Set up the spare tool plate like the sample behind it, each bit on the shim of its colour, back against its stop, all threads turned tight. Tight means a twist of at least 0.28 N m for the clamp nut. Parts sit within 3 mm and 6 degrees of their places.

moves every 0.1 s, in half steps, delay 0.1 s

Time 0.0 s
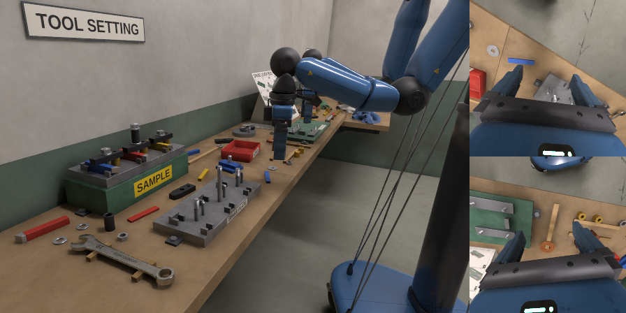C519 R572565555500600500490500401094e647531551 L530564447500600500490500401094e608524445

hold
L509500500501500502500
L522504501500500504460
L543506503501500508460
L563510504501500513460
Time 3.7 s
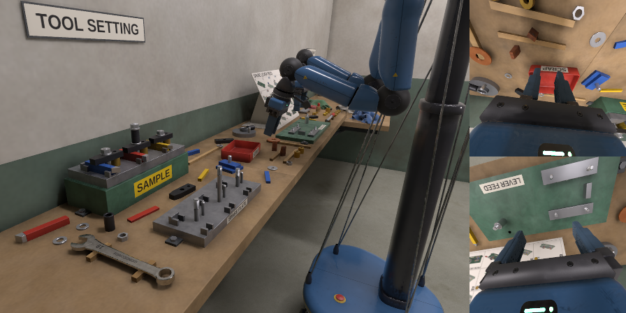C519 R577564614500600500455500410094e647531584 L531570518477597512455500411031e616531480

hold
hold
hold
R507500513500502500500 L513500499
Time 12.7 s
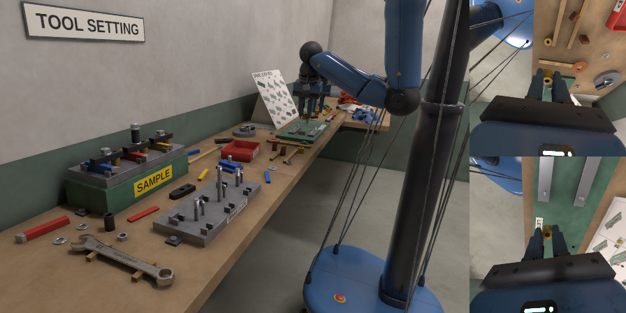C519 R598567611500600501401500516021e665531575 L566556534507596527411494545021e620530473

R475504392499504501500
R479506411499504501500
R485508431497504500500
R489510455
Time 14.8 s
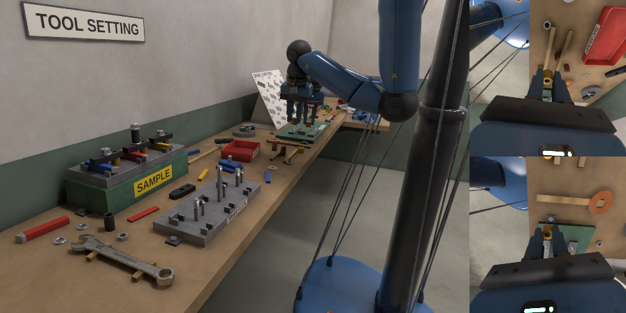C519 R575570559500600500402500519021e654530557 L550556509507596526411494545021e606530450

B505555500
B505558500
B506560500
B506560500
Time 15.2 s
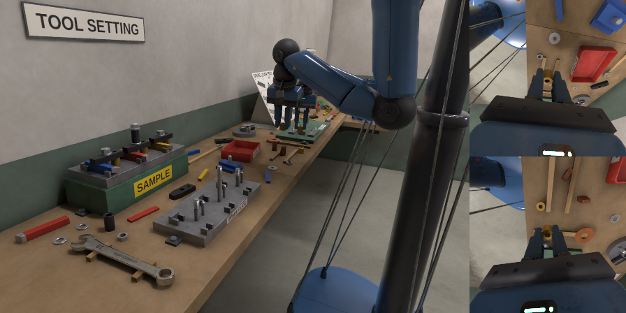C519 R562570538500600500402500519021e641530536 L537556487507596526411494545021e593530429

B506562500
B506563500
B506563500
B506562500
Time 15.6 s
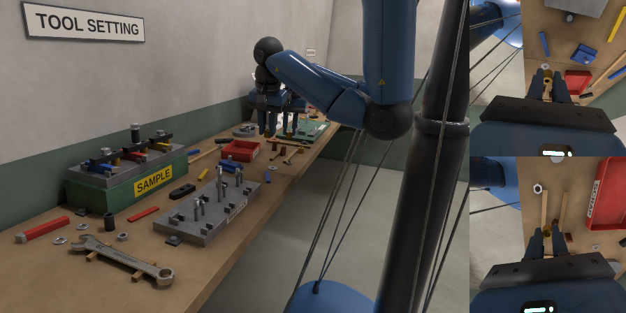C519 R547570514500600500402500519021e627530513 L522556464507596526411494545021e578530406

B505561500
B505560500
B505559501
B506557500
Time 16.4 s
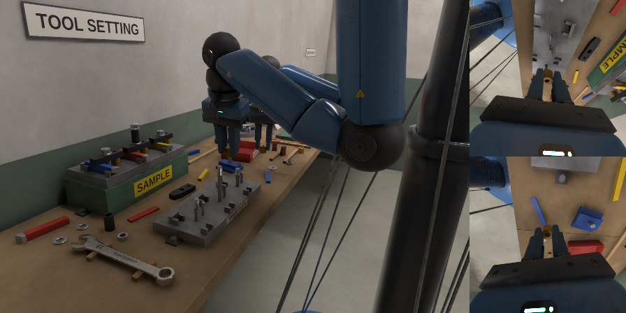C519 R520570471500600500402500519021e599530469 L495556421507596527411495544021e551530362

B503539500
B503534500
B503529500
B503524500
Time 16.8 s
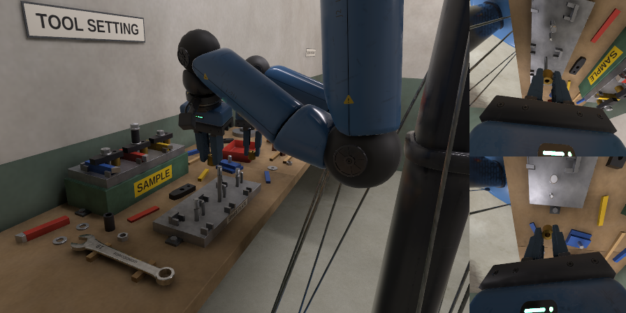C519 R512570457500600500402500519021e590530454 L486556406507596527411494545021e542530347

B502519500
B501514500
B500508500
hold
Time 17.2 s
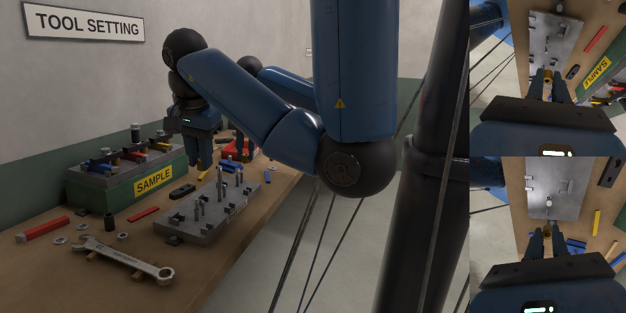C519 R508570450500600500402500519021e585530447 L482556400507596527411495545021e537530340

hold
hold
hold
hold
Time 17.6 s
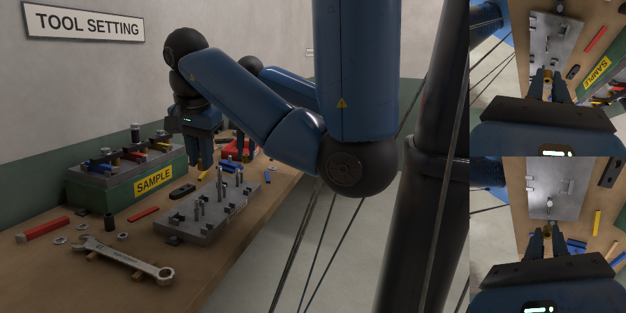C519 R508570451500600500402500519021e585530446 L483556400507596526411494545021e537530339

hold
hold
hold
hold
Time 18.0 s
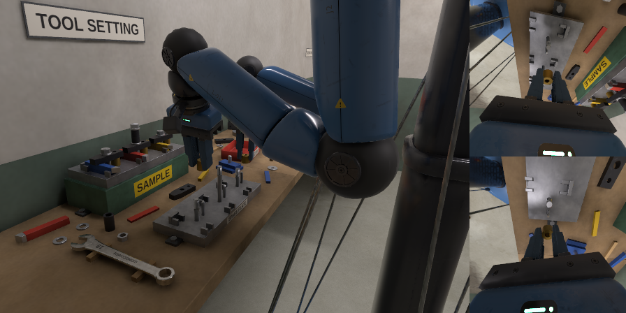C519 R508570450500600500402500519021e585530446 L482556400507596527411494545021e537530339

hold
R500494500 L500494500
R500480500e500482500 L500480500e500482500
R500470500e500466500 L500470500e500466500
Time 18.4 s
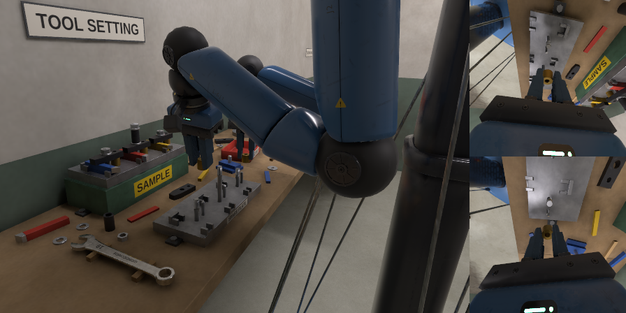C519 R508569450500600500402500519021e585530446 L483555400507596526411494544021e537530339

R500470500e500466500 L500470500e501466499
R501482499e500480500 L501482499e501480499
hold
hold
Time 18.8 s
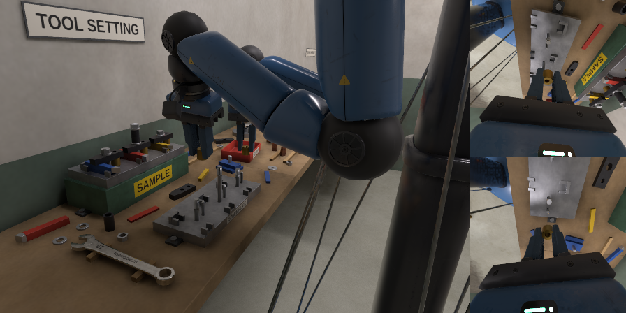C519 R508564450500600500402500519021e585524446 L483550400507596527411494545021e537524339

hold
hold
L499510499499500499500
L499528496
L500554497497500497500
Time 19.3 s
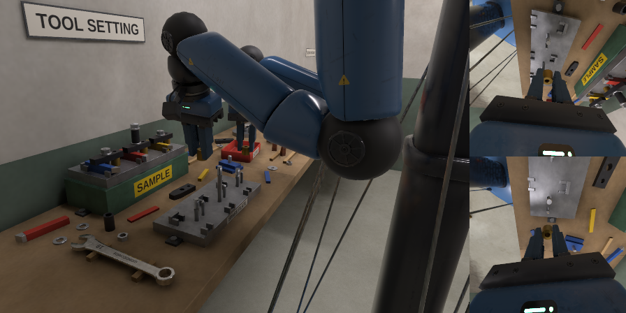C519 R508564450500600500402500519021e585524446 L482551400508596526411495545021e537524339

L503574497496500496500
L501578499497500494500
L500570497
L500550497499498499500
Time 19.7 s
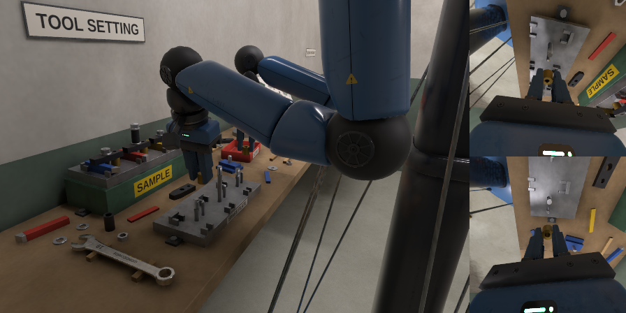C519 R508564450500600500402500519021e585524446 L483566399511596524411499545021e539523338

L501530499
L501512501
hold
hold
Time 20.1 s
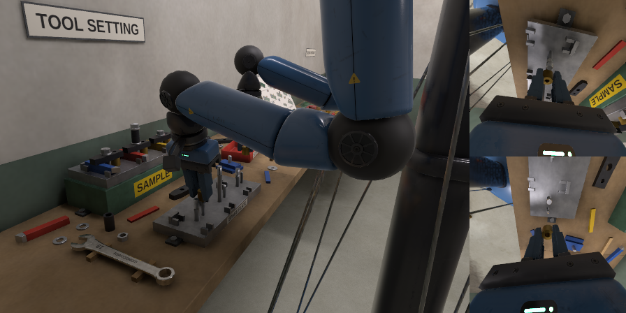C519 R508564450500600500402500519021e585524446 L483574399511597523410500544021e540523338

hold
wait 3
L500502500
L500504500
L500506500
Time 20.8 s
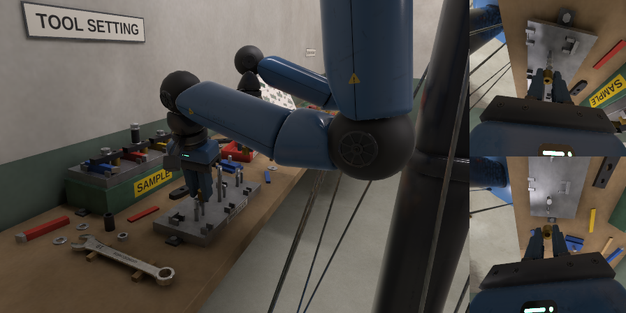C519 R508564450500600500402500519021e585524446 L483574399512597523410500544021e539523338

L500510500
L500510500
L501510499
L500512500
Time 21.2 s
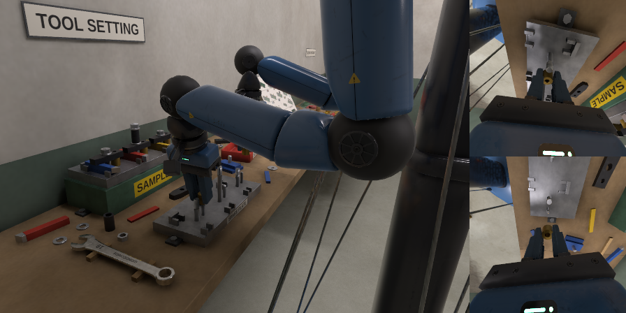C519 R508564450500600500402500519021e585524446 L483576399512597523410500544021e540523338

L500512500
L500510500
L500508500
L500510500
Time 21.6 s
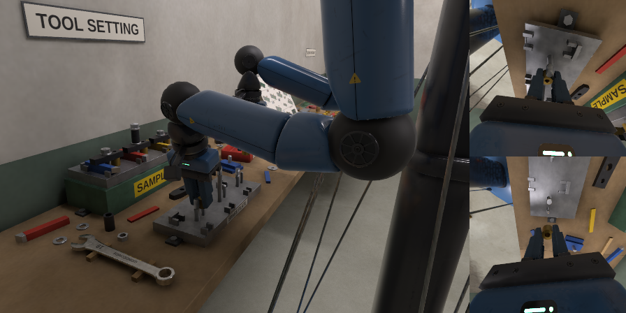C519 R508564450500600500402500519021e585524446 L483578399511597523410500544021e540523337

L500510500
L500510500
L500510500
L500510500
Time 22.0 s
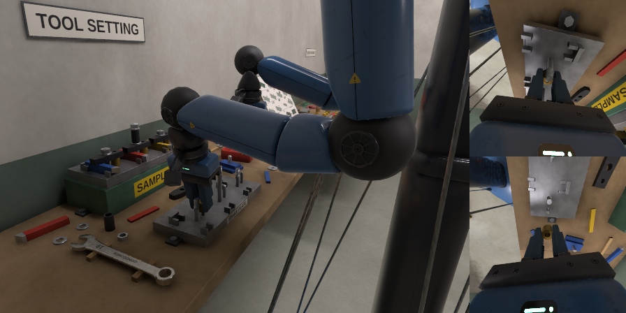C519 R508564450500600500402500519021e585524446 L483581399512597523410500544021e540523337

L500510500
L500510500
L500506500
hold
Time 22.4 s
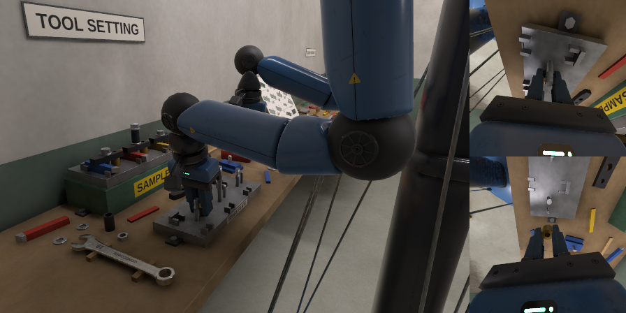C519 R508564450500600500402500519021e585524446 L483583399512597523410500544021e540523337

hold
L500502500500500500510
L500502500500502500508
hold
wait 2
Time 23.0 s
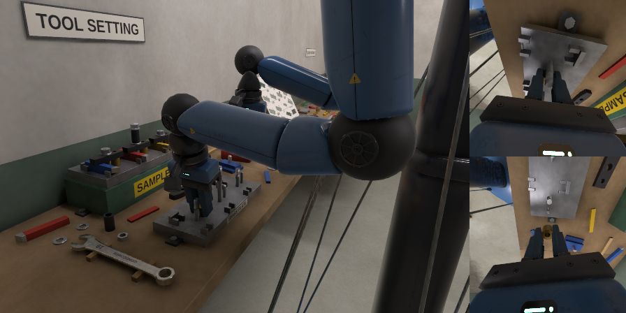C519 R508564450500600500402500519021e585524446 L483583399512597523411500545025e540523338

hold
hold
L501498499
hold
hold
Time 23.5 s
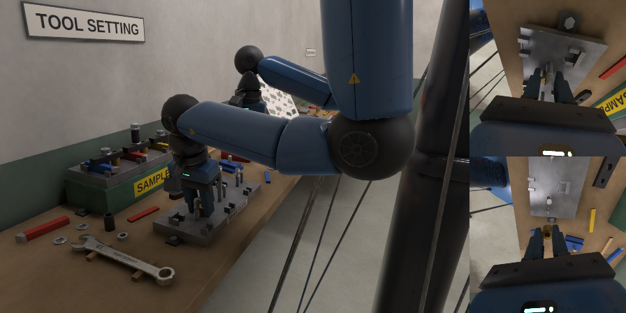C519 R508564450500600500402500519021e585524446 L483584399512597523411500545029e540523337

hold
L500488500
L500472500
L500446500
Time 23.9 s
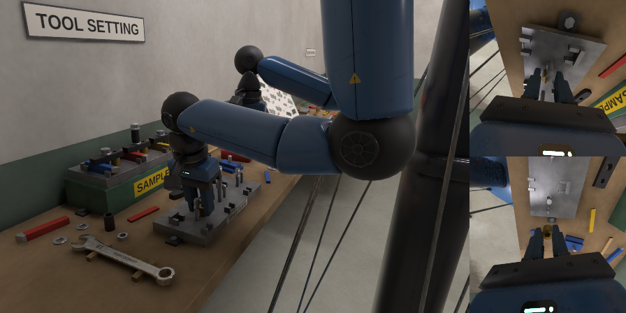C519 R508564450500600500402500519021e585524446 L483582399512597523411500545029e540523337

L500428500
L497422503
R499500499 L489430506
R494500489 L462450518
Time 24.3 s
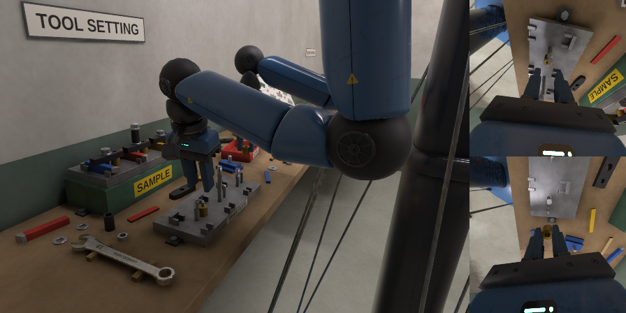C519 R508564450500600500402500519021e585524446 L482566400511597523411500545029e539523338

R487500473 L433474529
R475504449 L415494536
R462506428 L411504538
R455510412 L424506534
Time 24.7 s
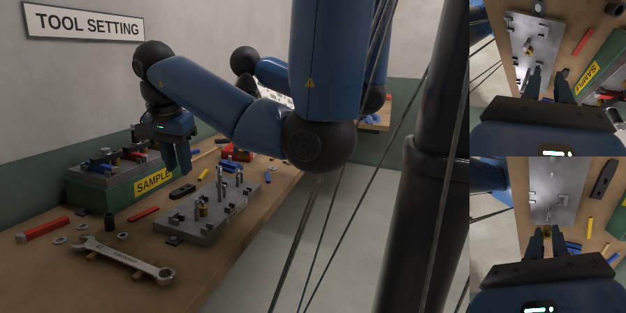C519 R504565442500600500402500519021e582525447 L468562406512597523411500545029e527525347

R455516409 L442506524
R465526425 L462504515
R478532449 L479500510
R490530473 L491498506
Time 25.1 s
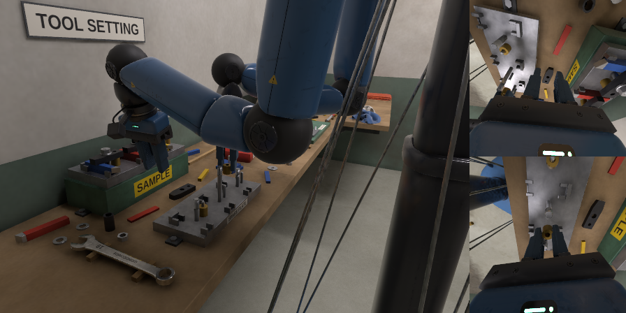C519 R495569425501600501402500519021e571525447 L456563411512596523411500545029e515525355

R497524492
R500512500
hold
hold
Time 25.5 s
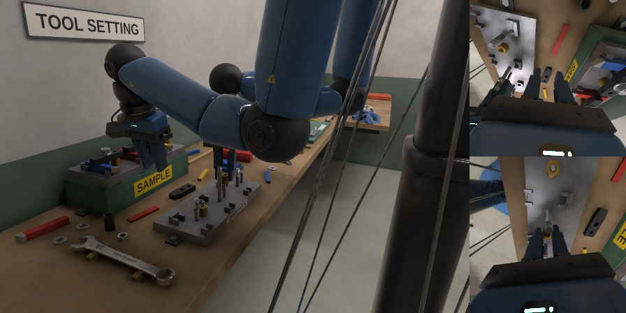C519 R494574423500600500402500519021e570525447 L455563412512597523411500545029e514525356

hold
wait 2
L500500500
hold
hold
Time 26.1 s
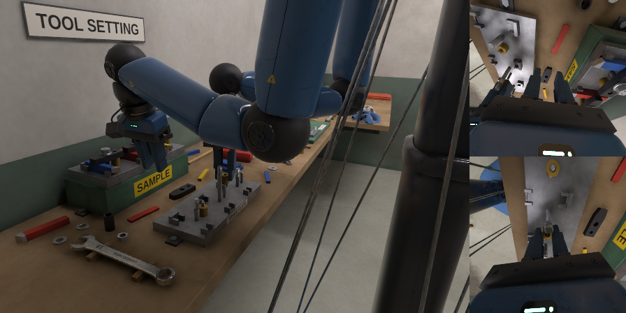C519 R494574423500600500402500519021e570525447 L455563412512597523411500545029e514525356

R500500500
R500504500
R501506499
R501508499
R500510500
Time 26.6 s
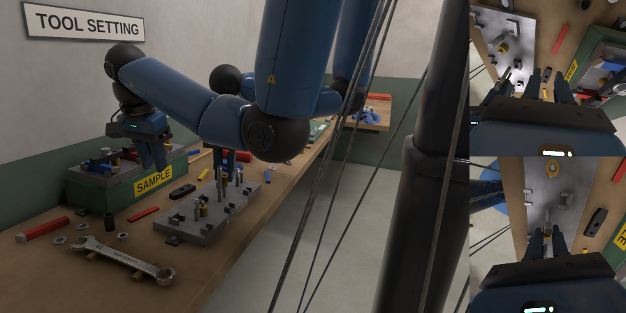C519 R494574423500600500402500519021e570525447 L455563412512597523411500545029e514525356

R501510501
R500510500
R500510500
R500510500
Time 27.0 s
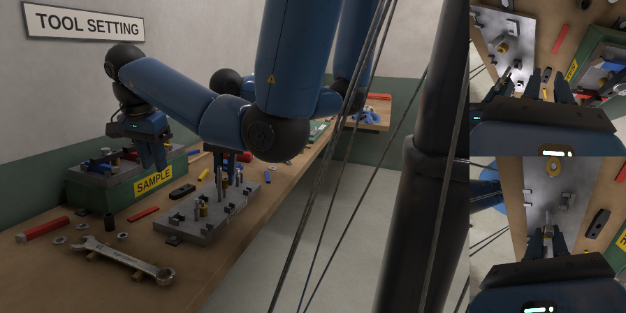C519 R494577423500600500402500519021e570525447 L455563412512597523411500545029e514525356

R500510500
R500510500
R500510500
R503512500
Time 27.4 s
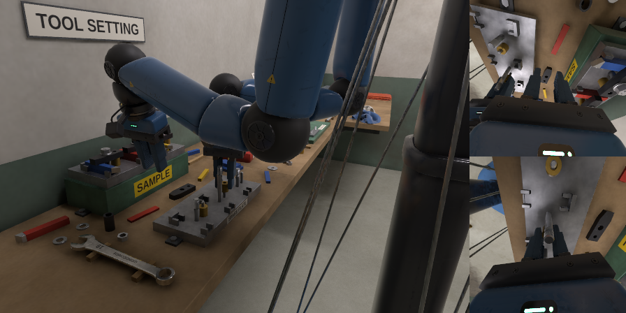C519 R494579423500600500402500519021e570525447 L455563412512597523411500545029e514525356

R501512499
R500510500
R500508500
R500510500
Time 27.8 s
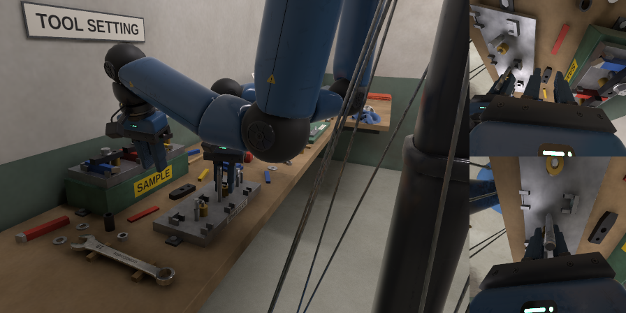C519 R494582423500600500402500519021e570525447 L455563412512597523411500545029e514525356

R500508500
hold
hold
R500502500500500500510
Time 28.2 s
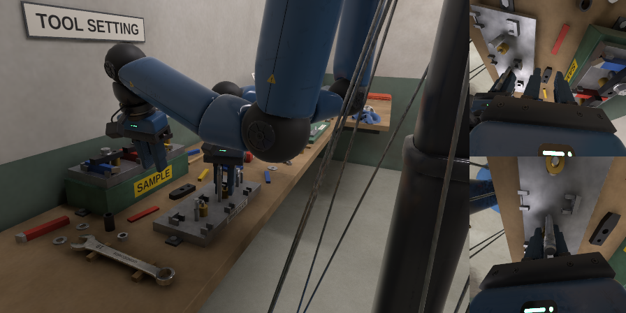C519 R494583423500600500402500519021e570525447 L455563412512597523411500545029e514525356

R500502500500500500508
hold
hold
hold
hold
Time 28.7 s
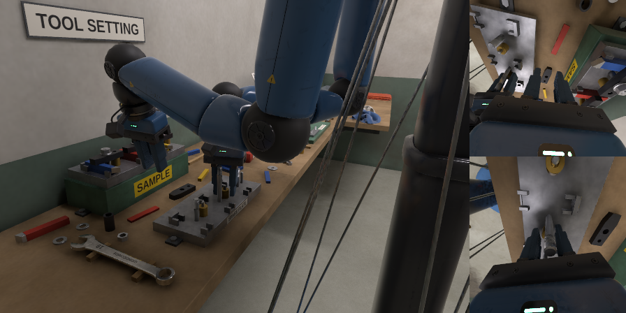C519 R494584423500600500402500519029e570525447 L455563412512597523411500545029e514525356

hold
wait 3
R500488500 L499502501500486500500
R500474503 L499504501500470500500
R503464511500498500500 L496504501499450501500
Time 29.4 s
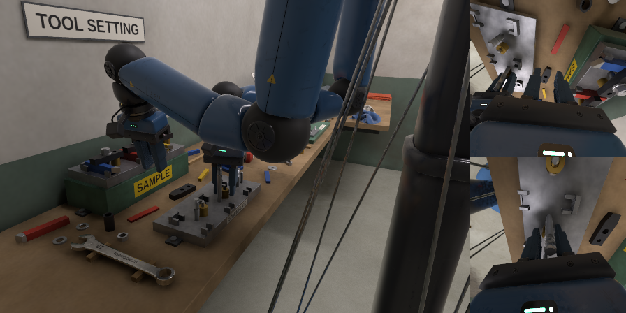C519 R494583423500600500402500519029e570525447 L455563412511597524409500541029e514525356

R508456525503494500500 L493506501497430500500
R515448555503484500500 L493506501499418499500
R521444586503476500500 L493506501500414500500
R527446606506470500500 L492506500499412501500
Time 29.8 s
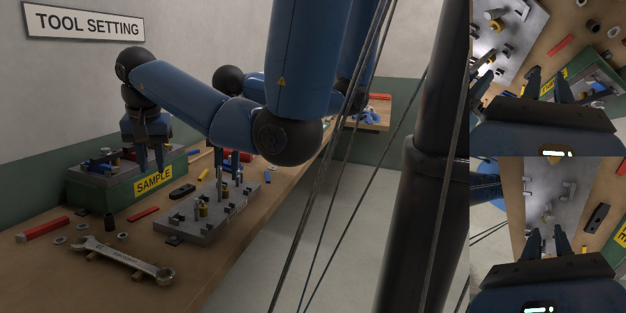C519 R496573429500600501401500513029e573525447 L454565412499597525400501493029e519525353

R528450616507466499500 L493508499497410500500
R528454619508462500500 L493508499499410499500
R529456617508458500500 L494508497500412500500
R538458617508456500500 L496510496500412500500
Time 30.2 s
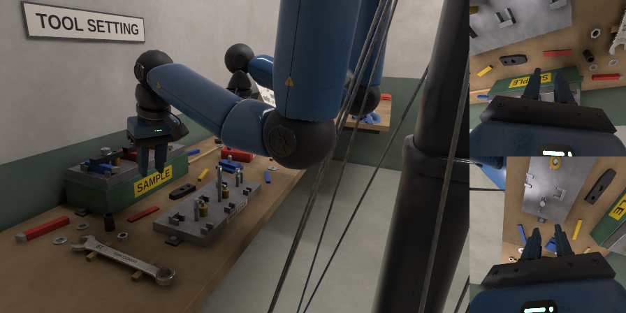C519 R502562453499600504401499488029e579525446 L452566412484597517426500433029e521525351

R543462618510456501500 L496512496500412497500
R551468613511454503500 L497512497500412497500
R559472610510452504500 L499514496500410497500
R568476608508452503500 L500518494501410499500
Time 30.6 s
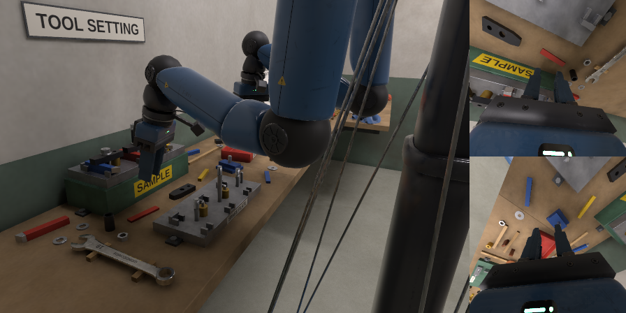C519 R511553478495599509410499456029e582525442 L451569411478597503484500401029e520525353

R575480603510452504500 L500520497500412500500
R583486598510452504500 L501524496501414499500
R589492592511454506500 L501526496501418499500
R594496587511456506500 L503526497501432499500
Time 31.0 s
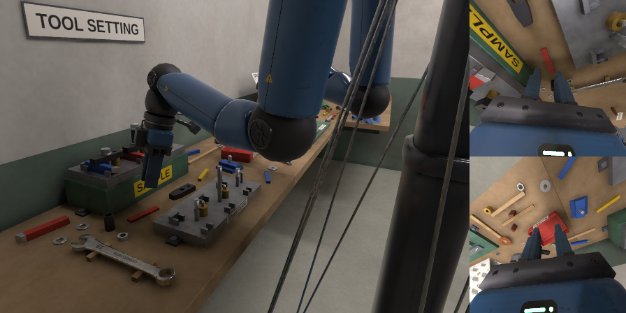C519 R528549501487598511432499427029e579524436 L451573410481598490549500413029e516525358

R599500582510456504500 L503522500500450500500
R599508582508458503500 L501520499500470500500
R599518580507462501500 L500516500500486500500
R587538571503468500500 L501508501
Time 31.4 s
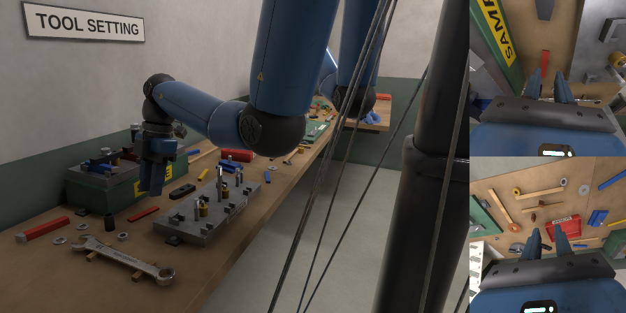C519 R549549519478597512459502409029e571525440 L451579409487598483579500438029e513524361

R575562558500474500500
R548586537499482501500
R521598516497492500500
R506592503499496499500
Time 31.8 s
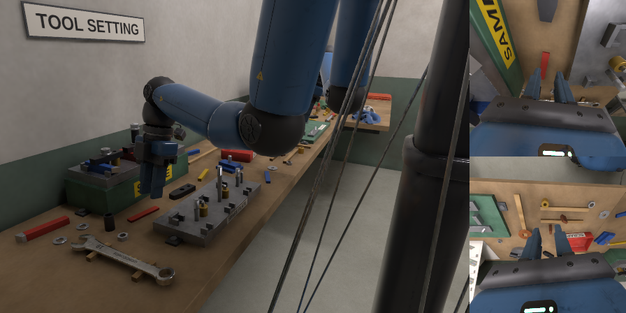C519 R564562531474596507478501402029e571525450 L452580410487598483580500440029e513524361

R500576500
R499552499500500500500
R500530500
R501514501
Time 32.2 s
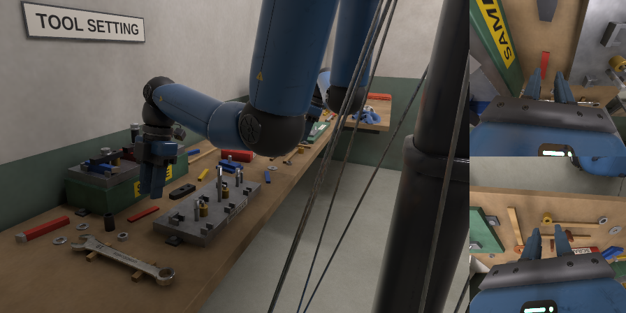C519 R565578531474596505480500402029e571525449 L452580410487598483580500440029e513524361

hold
hold
hold
hold
L496512501
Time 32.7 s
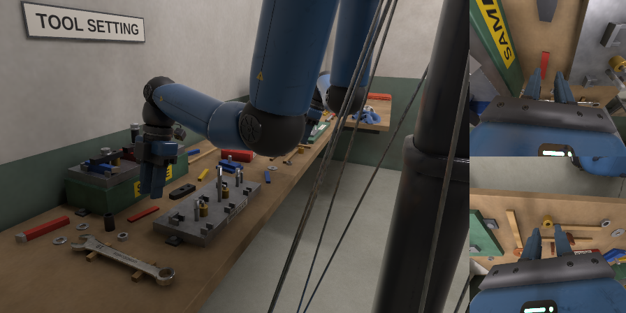C519 R565580531474596506480500402029e571525449 L452580410487598483580500440029e513524361

L492526503
L489540503
L489546503
L493538501
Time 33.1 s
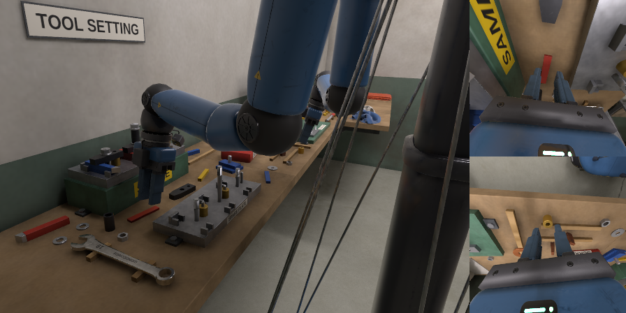C519 R565580531474596506480500402029e571525449 L450585410487598483580500440029e512524362

L499522501
L500510500
hold
hold
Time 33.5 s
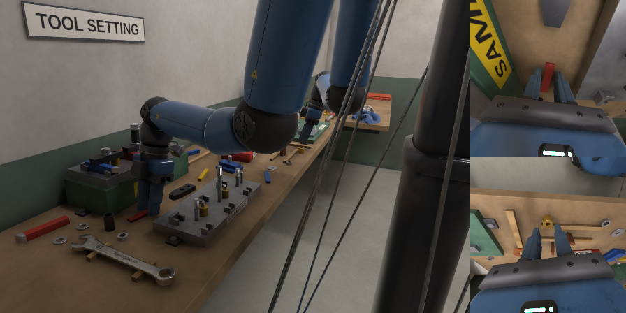C519 R565580531474596506480500402029e571525449 L449591410487598483580500440029e511524363

L500500500500500500481
hold
hold
hold
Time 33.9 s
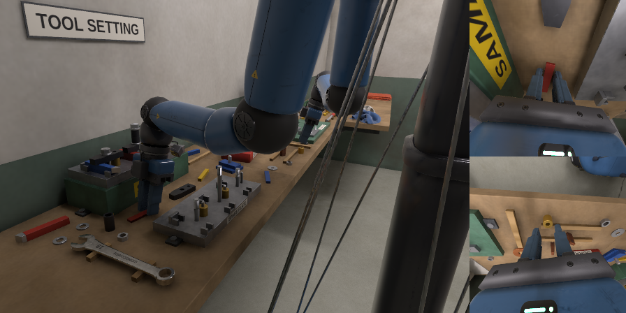C519 R565580531474596506480500402029e571525449 L449591411487598483580500440017e511524363

hold
hold
L500500500500500500494
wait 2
R499510499 L500488500
R499522499 L500474500
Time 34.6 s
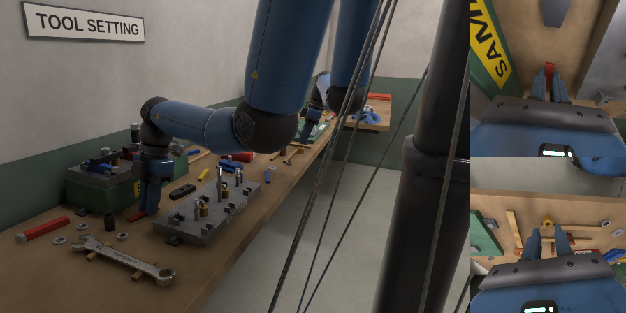C519 R565580531474596506480500402029e571525449 L449591410487598483580500440015e511524363

R499532499499500499500 L504462499500502500500
R499536499 L511456497500510500500
R497530500 L531450492500528500500
R500520500500500500487 L554448486500544500500
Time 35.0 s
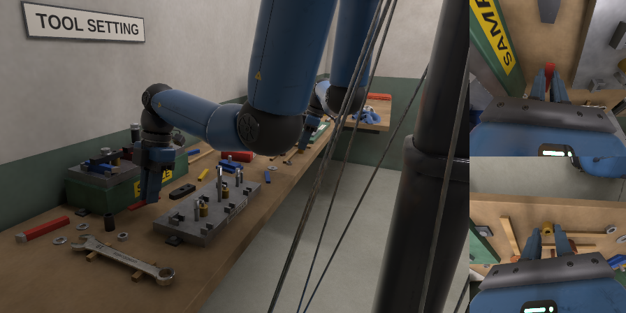C519 R564587531475597505480500402029e571525449 L451582410486598484576500435015e512524361

L564460485500554500500
L562476486499556499500
L550488487499548499500
L538494490500538500500
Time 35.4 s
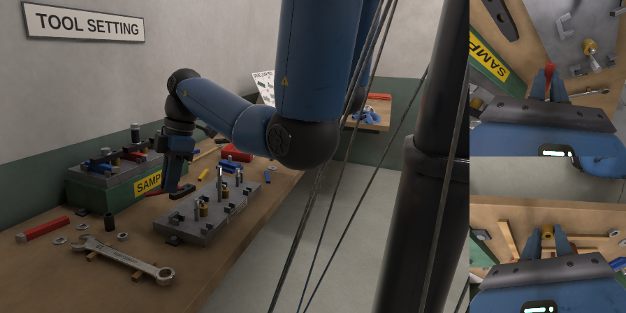C519 R565589531475597505480500402024e571525449 L464575407481598491545500411015e522525351

L538496493500540500500
L547494493500548500500
R500500500501500501492 L559492492500558500500
L571490492500566500500
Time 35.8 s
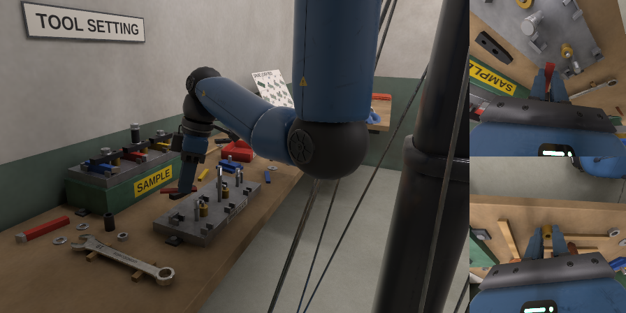C519 R564589531475597505480500402021e571525449 L474573405479598497512500401015e528525341

R501500499500500500500 L568492495500562500500
L559494500500550497500
L544498507500536497500
L531504514500526500500
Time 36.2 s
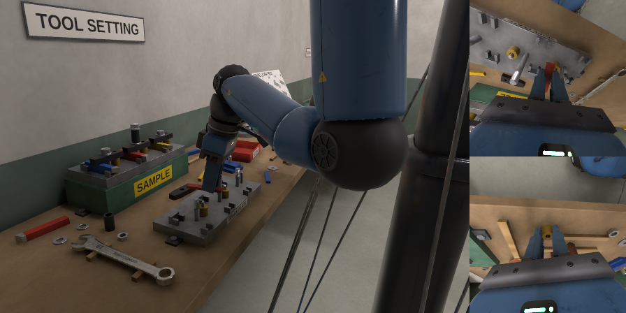C519 R565589531475597505480500402021e571525449 L488572404480598506470500405015e533522329

R499500501 L524522516500520500500
L520536514500516500500
L513534507500510500500
L506524503
